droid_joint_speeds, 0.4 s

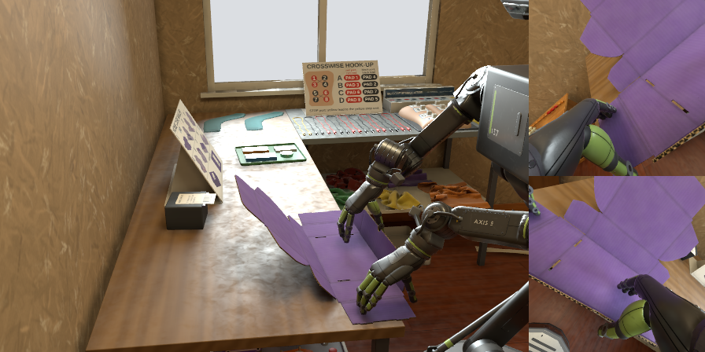R joints 38 17 -53 108 22 -104 57, 424 -41 808, -24 0 -97, 97 -1 -24, 80, tips 22 11 127, 21 106 124, 4 106 125, -13 107 122, -28 104 102. L joints 59 59 -87 115 30 -61 72, 455 233 779, -3 0 -100, -100 1 3, 96, tips 16 13 123, 21 -106 124, 4 -103 126, -12 -107 122, -27 -102 104. Torso joints 393. Base. Camera 802 1171 1447, -8 -93 -36, -100 9 -2

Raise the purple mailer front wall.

[0.12, -0.06, 0.06, -0.19, 0.06, 0.04, -0.10, 0.00, -0.013, -0.041, -0.008, 0.000, 0.000, 0.000, 0.000, 0.000, 0.000, 0.000, 0.000, 0.000, 0.000, 0.000, 0.000, 0.00, 0.00, 0.00, 0.00, 0.00, 0.00, 0.00, 0.00, 0.000, 0.000, 0.000, 0.000, 0.000, 0.000, -0.002, -0.004, 0.000, 0.000, 0.000, 0.000, 0.000, 0.000, 0.000, 0.000, -0.001, 0.000, -0.001]
